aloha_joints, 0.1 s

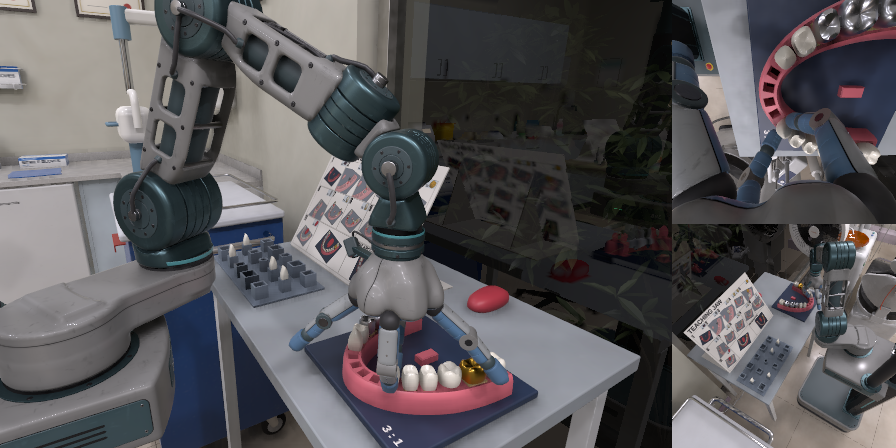R joints -28 81 16 115 0 49 -10, 413 -202 58, 0 0 -100, 72 -70 0, 160, tips 0 -126 136, 16 0 159, 0 125 137, -17 0 159. Torso joints 590. Base. Camera 142 -542 383, 46 83 -30, 87 -49 0
[-0.483, 1.418, 0.273, 2.007, 0.002, 0.859, -0.166, 1.00, 0.000, -0.126, 0.136, 0.016, 0.000, 0.159, 0.000, 0.125, 0.137, -0.017, 0.000, 0.159, 0.590, 0.000, 0.000, 0.000]

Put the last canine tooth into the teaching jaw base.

[-0.484, 1.417, 0.276, 2.009, 0.003, 0.855, -0.166, 1.00, 0.000, -0.126, 0.136, 0.023, 0.000, 0.159, 0.000, 0.125, 0.136, -0.024, 0.000, 0.159, 0.590, 0.000, 0.000, 0.000]
